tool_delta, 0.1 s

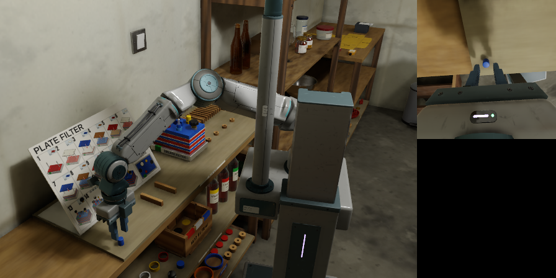R -260 774 853, -1 100 0, 49 1 87, 31. Base. Camera 833, 0 48 88, 100 0 0

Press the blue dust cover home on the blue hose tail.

R500499512 B500500500
